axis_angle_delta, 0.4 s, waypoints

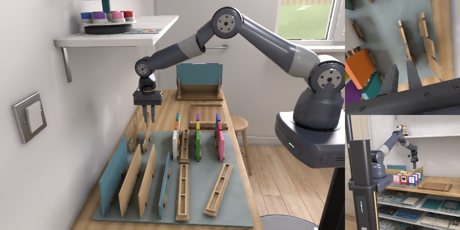R 657 -180 128, 0 0 -100, 99 -13 0, 19. Base. Camera 595 812 581, -3 -91 -40, -100 5 -2

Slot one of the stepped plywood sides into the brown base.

position: 1.8 -0.2 -2.0; rotation: -0.55 -0.44 0.71 0.7
base: 0.0 0.0 0.0
